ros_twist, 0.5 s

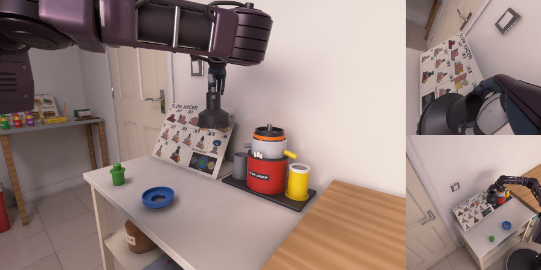R 563 -308 318, 0 0 -100, 97 26 0, 44, tips 12 12 104, 19 68 105, 3 69 105, -11 62 102, -23 63 92. Base. Camera -184 -457 367, 94 24 -24, 24 -97 -2

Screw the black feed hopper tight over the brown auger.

twist: {linear: {x: -0.040, y: -0.226, z: 0.069}, angular: {x: 0.00, y: 0.00, z: 0.00}}
gripper: {position: 0.029}
thumb: {thumb_x: 0.003, thumb_y: 0.000, thumb_z: 0.000}
index: {index_x: 0.000, index_y: 0.000, index_z: 0.000}
middle: {middle_x: 0.000, middle_y: 0.000, middle_z: 0.000}
ring: {ring_x: 0.000, ring_y: 0.000, ring_z: 0.000}
little: {little_x: 0.000, little_y: 0.000, little_z: 0.000}
cmd_vel: {linear: {x: 0.000, y: 0.000}, angular: {z: 0.000}}
